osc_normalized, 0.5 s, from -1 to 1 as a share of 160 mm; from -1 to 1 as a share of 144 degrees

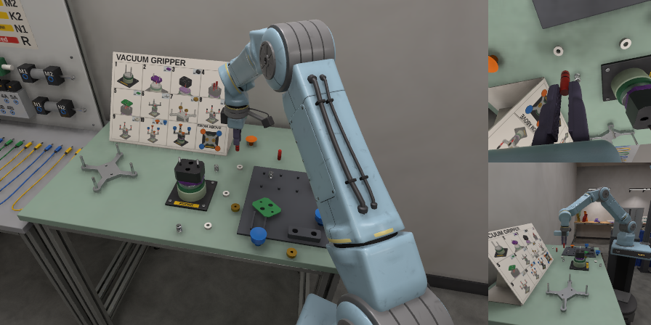R 514 -411 124, 0 0 -100, -28 96 0, 11. Base. Camera 149 261 651, 35 -70 -62, -89 -46 2

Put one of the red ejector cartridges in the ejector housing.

[0.298, 0.586, 0.173, 0.003, -0.002, 0.000, 0.84, 0.000, 0.000, 0.000]
